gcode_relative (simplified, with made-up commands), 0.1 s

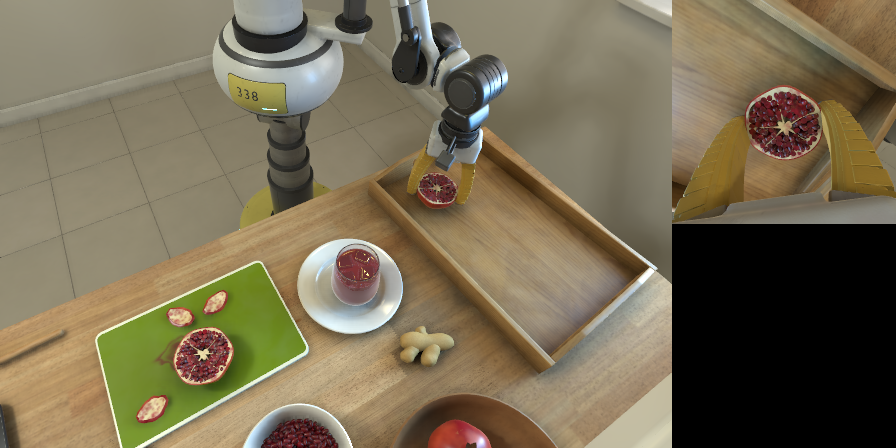R 319 456 34, 0 0 -100, 0 -100 0, 79. Camera 885 376 648, -57 -13 -81, -26 97 3

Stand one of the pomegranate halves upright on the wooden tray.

G91 G1 X0.0 Y0.0 Z0.0 A0.0 B0.0 C0.0 S103.2
